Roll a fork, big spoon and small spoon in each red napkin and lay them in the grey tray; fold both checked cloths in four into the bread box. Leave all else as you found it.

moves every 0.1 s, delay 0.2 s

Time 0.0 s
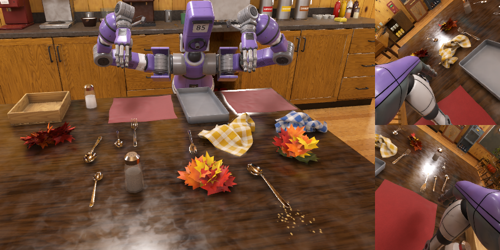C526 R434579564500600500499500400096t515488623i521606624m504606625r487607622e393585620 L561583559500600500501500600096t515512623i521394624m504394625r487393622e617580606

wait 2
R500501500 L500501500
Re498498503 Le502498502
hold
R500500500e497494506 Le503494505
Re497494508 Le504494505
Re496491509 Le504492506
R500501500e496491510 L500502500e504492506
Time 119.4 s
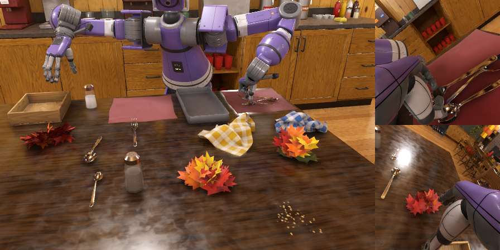C526 R385579513500600500473500404096t515488623i521606624m504606625r487607622e359548603 L568624565499599515512515402007t519470607i518439607m506457569r490459561e606535574

L500502500
hold
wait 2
Lt499498499i500502500
Lt500499500i500501500
Lt500501500i500499500
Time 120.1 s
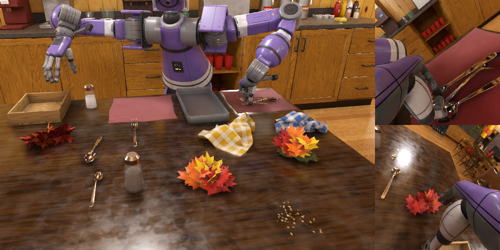C526 R385579513500600500473500404096t515488623i521606624m504606625r487607622e359548603 L568625565499599515512515402007t519470607i518439607m506457569r490459561e607535573

Lt500502500i500498500
Lt500503501i500497500
L500499500t500504501i500497500
Lt499507499i499491500m500500502r500501502
Lt498507499i499491500m500500504r500501504
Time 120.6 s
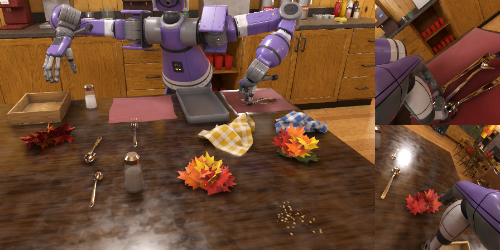C526 R385579513500600500473500404096t515488623i521606624m504606625r487607622e359548603 L568625565499599515512515402010t519472608i518437607m506457569r490459561e607535573

Lm500500504r500501504
Lt498502499i499497500m500500503r500500503
Lm500500502
Lr500500501
hold
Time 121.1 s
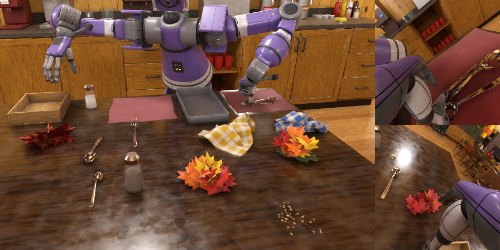C526 R385579513500600500473500404096t515488623i521606624m504606625r487607622e359548603 L568625565499599515512515402023t517480607i517427607m506457573r490460565e607535573

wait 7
L500498500t500501500i500498501
L500496499
L500492499i500499500
L500489499
L499485497
L499481494e500498509
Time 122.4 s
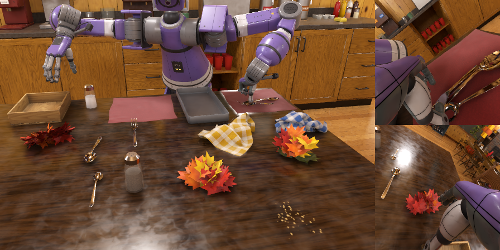C526 R385579513500600500473500404096t515488623i521606624m504606625r487607622e359548603 L568623564499599515512515402025t516481607i517425608m506457574r490460566e606534574

L499477491
L498475489
L498476488
L498479489
L499485492
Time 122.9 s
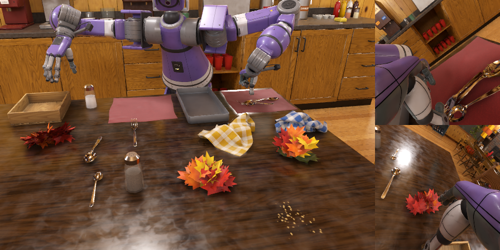C526 R385579513500600500473500404096t515488623i521606624m504606625r487607622e359548603 L567612561499599515512515402025t516481607i517426607m506457574r490460566e606532578

L499490495
hold
L500499499
hold
hold
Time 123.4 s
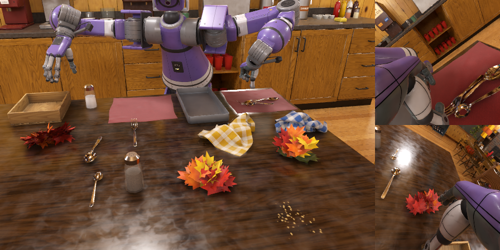C526 R385579513500600500473500404096t515488623i521606624m504606625r487607622e359548603 L567605557499599515512515402025t516481607i517426607m506457574r490460566e606532578

hold
B501498502
B501494506
B502490511
B504485516
B505481521
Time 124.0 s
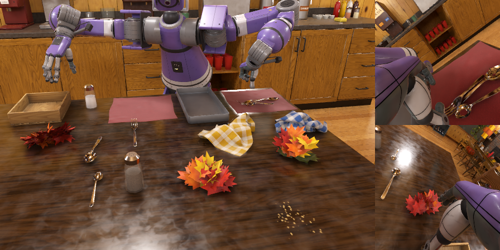C526 R385579512500600500474500403096t515488623i521606624m504606625r487607622e358548603 L566605558498599515513515402025t516481607i517426607m506457574r490460566e605532578

B506478524
B507475527
B508472531
B508469534
B509467537
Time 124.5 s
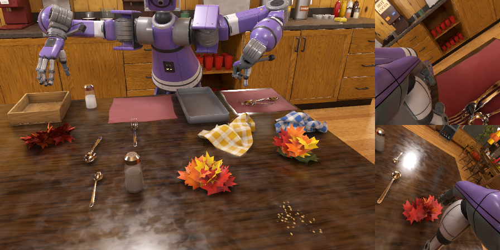C526 R382579504500600500482500402096t515488623i521606624m504606625r487607622e349548592 L559605565497599515521515403025t516481607i517426607m506457574r490460566e597532588

B510464539
B510463541
B511462542
B511461543
B511460543
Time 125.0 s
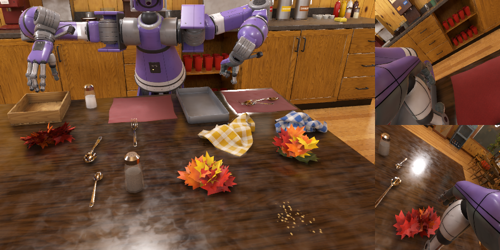C526 R379579489500600500496500400096t515488623i521606624m504606625r487607622e335548573 L546605574495599514535515407025t516481607i517426607m506457574r490460566e581532602

B511461542
B510463540
B510464540
B510466538
B509468535
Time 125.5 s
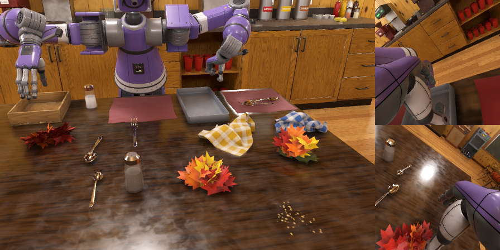C526 R378579472500600500512500401096t515488623i521606624m504606625r487607622e321548548 L530605583493599513549515414025t516481607i517426607m506457574r490460566e560532615

B508471532
B507473530
B506477526
B505481521
B504484518
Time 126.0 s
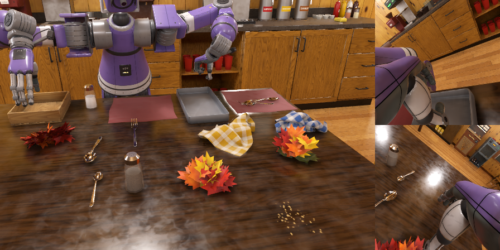C526 R380579459500600500524500403096t515488623i521606624m504606625r487607622e314548527 L517605587491599512559515421025t516481607i517426607m506457574r490460566e542532624

B503488513
L500500500 B502492509
B501496504
hold
hold
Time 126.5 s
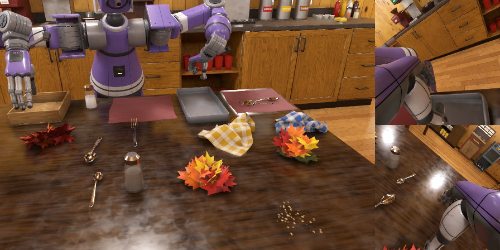C526 R381579454500600500529500404096t515488623i521606624m504606625r487607622e311548516 L511605589491599512563515424025t516481607i517426607m506457574r490460566e533532627

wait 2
Li500499501
Lt501503506i500494508m499500508
Lt503512514i501483516m499491529
Lt499523516i505475515m499463546
Lt499526510i506478507m501440540
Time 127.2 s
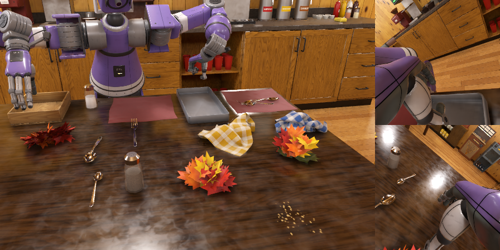C526 R381579454500600500529500404096t515488623i521606624m504606625r487607622e311548516 L511605589491599512563515424029t517483610i516421613m506457579r490460566e533532627

Lt498518503i505487501m501447521
Lt499509499i503495499m501473503
Lm500490500
Lt499502500m500496500
hold
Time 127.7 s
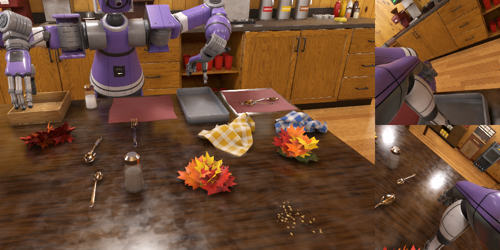C526 R381579454500600500529500404096t515488623i521606624m504606625r487607622e311548516 L511605589491599512563515424096t516511623i523395625m506397625r490460566e533532627

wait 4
Ri501500500r500487501
Ri502500500m501500500r500460494
Ri502500500m502500500r502439468
Rm502500500r503449451
Rr503476453
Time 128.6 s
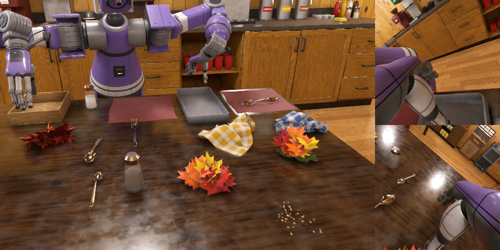C526 R381579454500600500529500404096t515488623i522605624m504606625r487590622e311548516 L511605589491599512563515424096t515512623i523398626m506394625r490460566e533532627

hold
hold
Rr500500497
hold
hold
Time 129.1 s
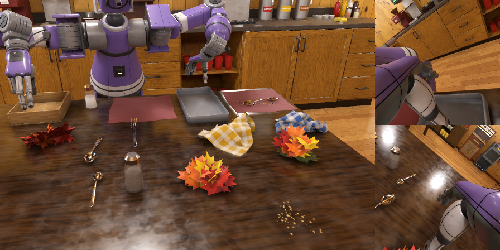C526 R381579454500600500529500404096t515488623i523606624m506606625r490540567e311548516 L511605589491599512563515424096t515512623i523398626m506394625r490460566e533532627

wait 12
L499499497500499500500t500494502i501499500m500502500
L497497492500498500500t500488502i501505500m500507500
L495495485499497499500t500485501i500509500m500512500
L494494479499495499500i500509500m500512500
L492491471499493499500t499492499i500509499m500512500
L489489465498491499500i500510500m500512500
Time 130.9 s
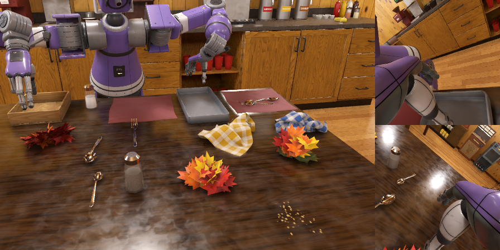C526 R381579454500600500529500404096t515488623i523606624m506606625r490540566e311548516 L510604585491599511565514425084t516501625i524404626m506400625r490460566e534534625

L486488459498490499500t500497500i500503500m500506500
L485489456498490498500t500491500m500501500
L482490454498490498500t500497500i500501500m500502500
L480492456498490499500t500497500m500503500
L477494457499490499500
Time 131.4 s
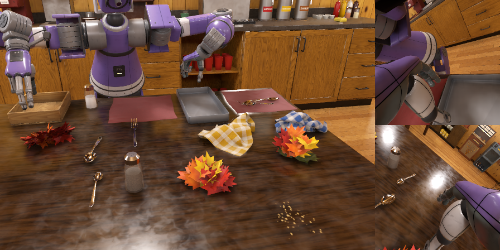C526 R381579454500600500529500404096t515488623i523606624m506606625r490540566e311548516 L503598566492599507576511436063t515492624i524413626m506414625r490460566e542544613

L476497457499491499500t500498500i500499500
L473499457499491499500t501491499i500503499m500504499r500500499e502527451
L471500458499491499500t500499500i500500499m500501500r500500501e498522451
L470501458499492499500t500502500i500502500
L470502458499492499500r500500501
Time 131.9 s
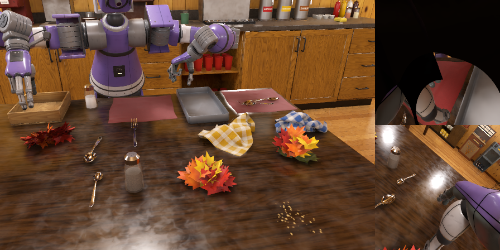C526 R381579454500600500529500404096t515488623i523606624m506606625r490540566e311548516 L491595543494600505586508450055t515486624i524416626m506418625r490460566e546561588

L471502458499492499500t500503500
L471501458499492499500
L471501457499492499500
L471502458499492499500e482503459
L471502459498492499500
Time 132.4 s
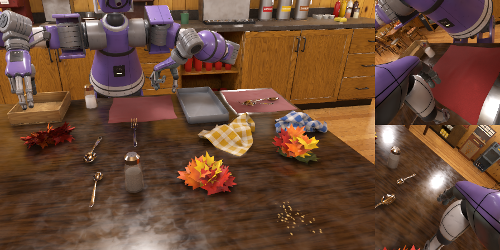C526 R381579454500600500529500404096t515488623i523606624m506606625r490540566e311548516 L475596521495600504593506463056t515488624i524417626m506418625r490460566e541570562

L471502459498491499500
L471502458499491499500
L472502458499492499500
L472502458499492499500
L472502458498492499500
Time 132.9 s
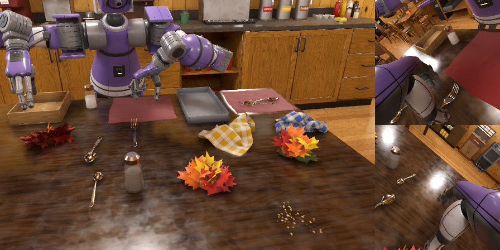C526 R381579454500600500529500404096t515488623i523606624m506606625r490540566e311548516 L459596499497600502597504477056t515489624i524418626m506418625r490460566e529572541

L472502458498492499500e472492472
L471502458499492499500
L472503458499492499500
L473504459498492499500
L475506462498493499500
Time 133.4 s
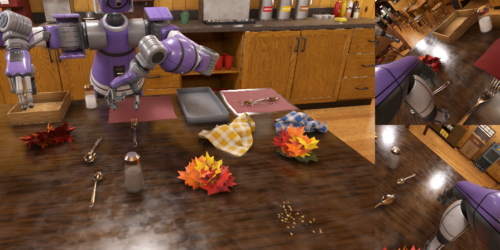C526 R381579454500600500529500404096t515488623i523606624m506606625r490540566e311548516 L443597477498600502600502491056t515489624i524418626m506418625r490460566e513569525

L478510466499494499500
L481514469499495499500
L484517473498496499500
L487521478498497499500
L488524481499498499500
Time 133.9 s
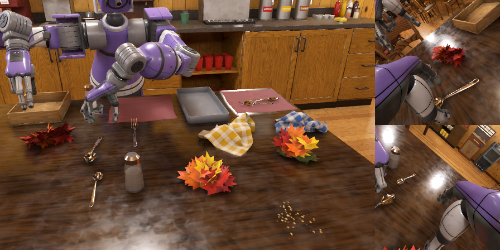C526 R381579454500600500529500404096t515488623i523606624m506606625r490540566e311548516 L431600460499600502600501502056t515489624i524418626m506418625r490460566e494567515

L490524484
L491521486499499500500e482498496
L493518488e485495497
L495513490499499500500e487495498
L496509494e490497498
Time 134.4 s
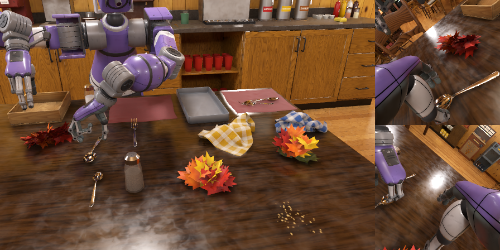C526 R381579454500600500529500404096t515488623i523606624m506606625r490540566e311548516 L423612449500600501600500506056t515489624i524418626m506418625r490460566e481568511

L498506496e494497499
hold
hold
L500500500500499500500
hold
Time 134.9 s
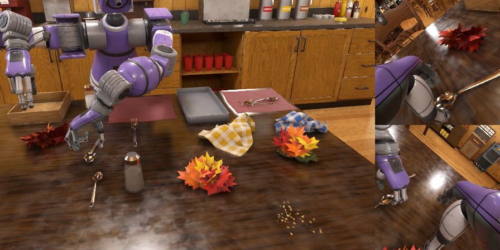C526 R381579454500600500529500404096t515488623i523606624m506606625r490540566e311548516 L421616446500600500600500507056t515489624i524418626m506418625r490460566e476566510

hold
Lt500498500i500502500m500501500
L500502500t500495500m500502500r500500499
L500505500t500498500m500501500
L500506500e500499500
L500506500e500499500
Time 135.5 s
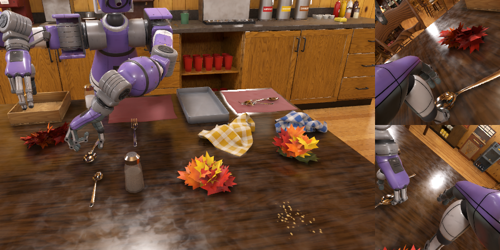C526 R381579454500600500529500404096t515488623i523606624m506606625r490540566e311548516 L421616446500600500600500508053t515487624i523419626m506419625r490460566e476566510

L500505499r500500501e499499500
L499506500
L500506500
L500506500
L500506500
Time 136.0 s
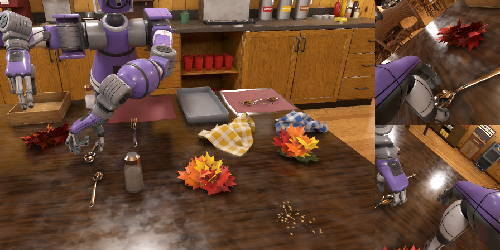C526 R381579454500600500529500404096t515488623i523606624m506606625r490540566e311549516 L421619446500600500600500508052t515486624i523419626m506419625r490460566e476566510

L499506500
L500506500
L500506500
L500506500
L499506500
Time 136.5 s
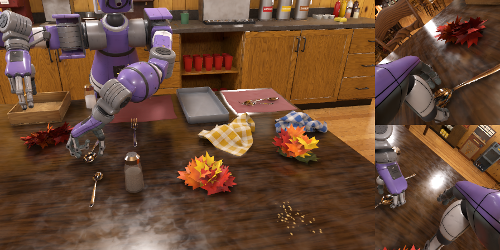C526 R381579454500600500529500404096t515488623i523606624m506606625r490540566e311548516 L421622446500600500600500508052t515486624i523419626m506419625r490460566e475568511

L499505500
L500504500
L500503500
L500502500
L500501500
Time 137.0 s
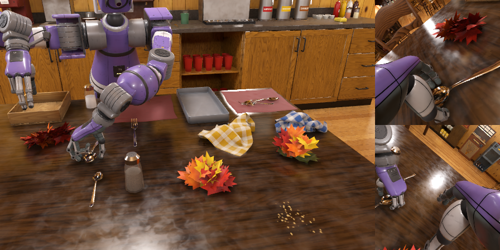C526 R381579454500600500529500404096t515488623i523606624m506606625r490540566e311548516 L421625446500600500600500508052t515486624i523419626m506419625r490460566e474569511

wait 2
Lt500496500i500504500m500504500
Lt500495500i500505500m500505500
Li500505500
Lt500496500i500505500m500505500
Lt500496500i500506500m500505500
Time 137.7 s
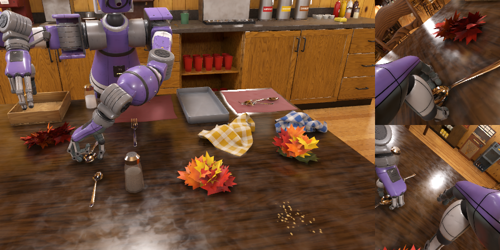C526 R381579454500600500529500404096t515488623i523606624m506606625r490540566e311548516 L421626446500600500600500508045t515483624i524422626m506423625r490460566e474569511

Li500506500m500505500
Lt500496500i500506500m500505500
Lt500496500i500506500m500505500
Lt500501500i500507500m501500500
Lt500501500i500507500m500499500
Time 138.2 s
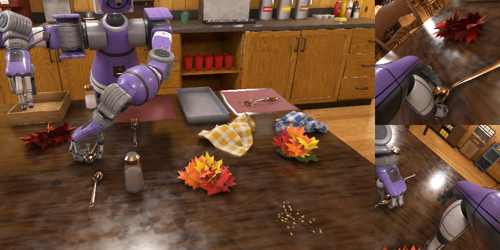C526 R381579454500600500529500404096t515488623i523606624m506606625r490540566e311548516 L421626446500600500600500508035t515480624i524429626m506430626r490460566e474569511

Li500507500
Li500508499
L501502500t500495499i499504498m500502499r500500499
Lt501489498i499504498m500505498r500500498
Lt501484497i499504498m500507498r500500497
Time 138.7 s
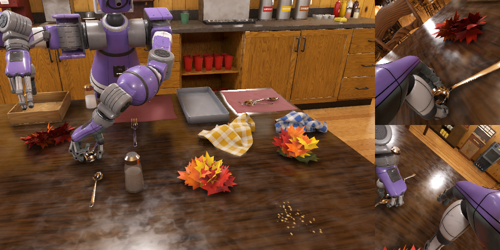C526 R381579454500600500529500404096t515488623i523606624m506606625r490540566e311548516 L421626446499600500600501508033t515481625i524436626m506430626r490460566e474569511

Li499505499r500500497
Li499507499m500504500r500500497
Li499507499m500503500r500500497
Li500506499m500503500r500500497
Lt500496500i500505499m500503500r500500497
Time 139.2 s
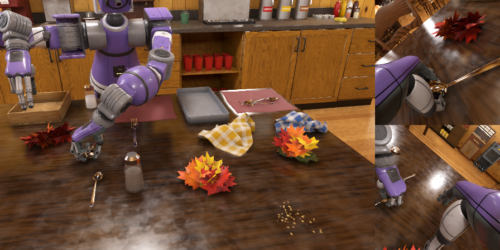C526 R381579454500600500529500404096t515488623i523606624m506606625r490540566e311548516 L421626446500600500600500508013t516467622i523442624m506437624r490460562e474570511

Lt500495499m500503499r500499497
Lt500494499i500503500m500503499r500499497
L500499500t500493499i500504500m500503500
L500498500r500499498
L500497500t501495499i499504499m500502500
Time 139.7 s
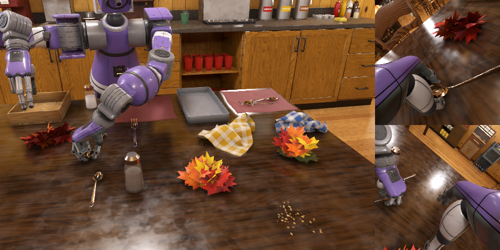C526 R381579454500600500529500404096t515488623i523606624m506606625r490540566e311548516 L421626446500600500600500508005t515464622i523446624m506442623r490459557e474570511

L500495500t501495499i499505499m500503500r500499499
L500493500m500504499r500499500
L500492500t501494498i499505498
L500490501t501493498i499506498m500504499
L500488502m500503499
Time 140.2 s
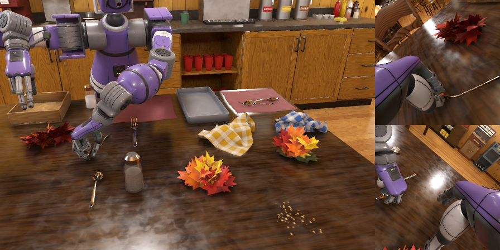C526 R381579454500600500529500404096t515488623i523606624m506606625r490540566e311548516 L421624446500600500600500508000t516462622i523449625m506445624r490457556e474569511

L501485503
L502485503t501492498i498506498
L501486503e509490500
L501489503e508489500
L501492502e505491500
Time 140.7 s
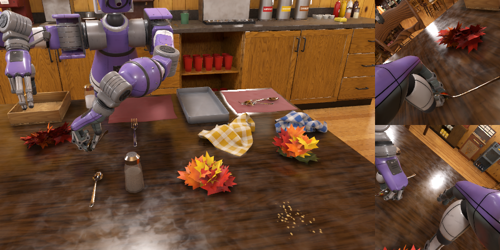C526 R381579454500600500529500404096t515488623i523606624m506606625r490540566e311548516 L421617447500600500600500508000t516461623i524449625m506445624r490457556e478566511

L500495501t501492497i498507497m500503499e503494500
hold
L500499500
hold
hold
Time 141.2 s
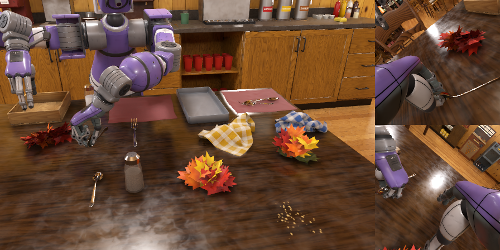C526 R381579454500600500529500404096t515488623i523606624m506606625r490540566e311549516 L421614448500600500600500508000t515461623i523449625m507446624r490457556e481562510

L501498503500501500500
L502495505500502500500
L503491509500503500500
L502488514500505500500
L504485520500507500500
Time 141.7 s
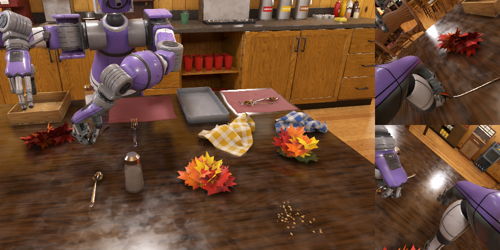C526 R381579454500600500529500404096t515488623i523606624m506606625r490540566e311549516 L422612449500600500600500506000t515461623i523449625m507446624r490457556e482562511

L505484524500509500500
L505486529501512500500
L505490533501514500500
L505494536501516500500e519498507
L505497537501516499500
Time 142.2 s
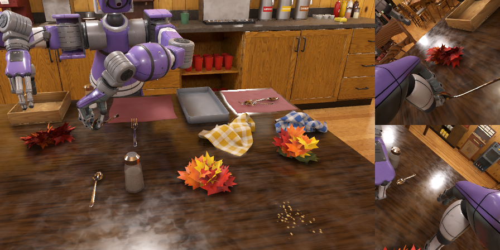C526 R381579454500600500529500404096t515488623i523606624m506606625r490540566e311549516 L424605461500600500600500490000t515461623i523449625m507446624r490457556e492560513

L505500537501517499500
L505501537502517500500
L505501539502517500500
L505500539501517499500e512501506
L505500538501517499500e510500505
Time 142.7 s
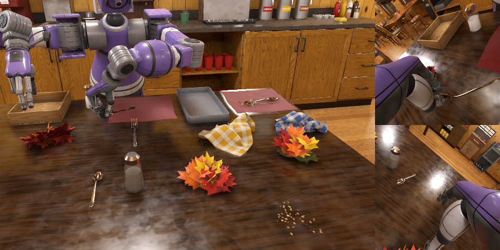C526 R381579454500600500529500404096t515488623i523606624m506606625r490540566e311548516 L427604481501600500592499461000t515461623i523449625m507446624r490457556e501560516

L505500538502518500500e509501505
L505501538502518500500e508502505
L505501539501517500500
L505501538501517499500
L504501537501517499500t502491497
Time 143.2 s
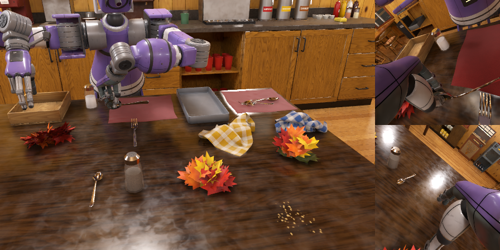C526 R381579454500600500529500404096t515488623i523606624m506606625r490540566e311548516 L430604501502600501576499434000t515461623i523449625m507446624r490457556e507561519

L504501537501517499500
L505501537501516500500e503501502
L504503534502514499500e502500501
L503506532502513499500
L502510528501511499500
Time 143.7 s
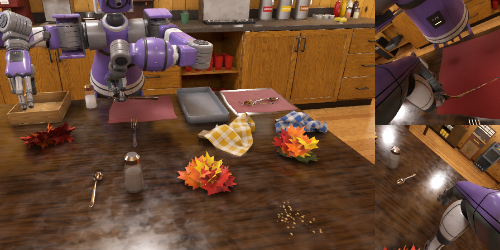C526 R381579454500600500529500404096t515488623i523606624m506606625r490540566e311548516 L433605521503600501553499415000t515461623i523449625m507446624r490457556e509563521

L501513524501508499500
L500515520501505499500
L500518518501504499500
L500518516501503499500
L500517514501502499500
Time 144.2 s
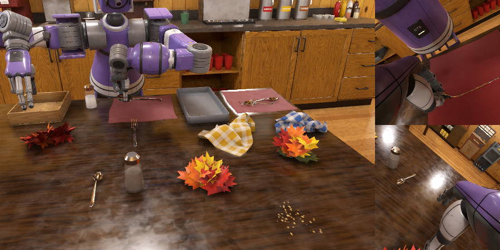C526 R381579454500600500529500404096t515488623i523606624m506606625r490540566e311548516 L434611534505600501539499408000t515461623i523449625m507446624r490457556e509566522

L500516511501502499500e499506501
L500515508
L500511504500501500500
L500508502
L500505500
